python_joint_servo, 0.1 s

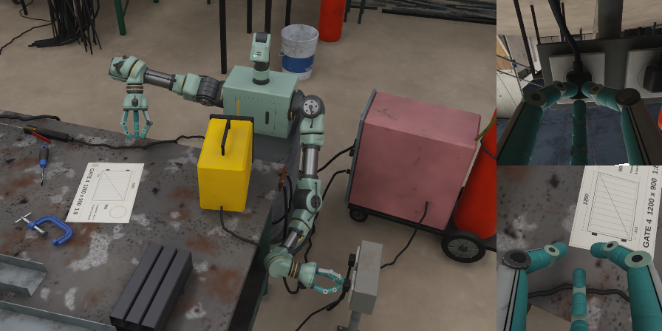R joints 150 79 -111 122 -108 101 -74, 414 -364 863, 56 18 -81, 2 -98 -20, 34, tips 0 -25 147, 21 12 146, -22 13 147. L joints 42 12 -41 42 8 -133 94, 550 446 462, -3 99 -13, -90 -8 -43, 13, tips 0 12 146, 9 -6 146, -18 -10 148. Torso joints 21. Camera 1711 428 2003, -72 -21 -66, -28 96 1
right.servo_j([2.613, 1.381, -1.938, 2.135, -1.878, 1.760, -1.290])
right.gripper.move(0.034)
right.move_thumb(0.000, -0.025, 0.147)
right.move_index(0.021, 0.012, 0.146)
right.move_middle(-0.022, 0.013, 0.147)
left.servo_j([0.740, 0.205, -0.723, 0.727, 0.133, -2.329, 1.643])
left.gripper.move(0.013)
left.move_thumb(0.000, 0.012, 0.146)
left.move_index(0.009, -0.006, 0.146)
left.move_middle(-0.018, -0.010, 0.148)
torso.move(0.021)

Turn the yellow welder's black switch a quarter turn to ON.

right.servo_j([2.612, 1.381, -1.938, 2.136, -1.878, 1.759, -1.288])
right.move_index(0.021, 0.013, 0.147)
left.servo_j([0.741, 0.206, -0.724, 0.723, 0.135, -2.323, 1.641])
left.gripper.move(0.012)
left.move_thumb(0.000, 0.015, 0.146)
left.move_index(0.013, -0.008, 0.146)
left.move_middle(-0.009, -0.006, 0.146)
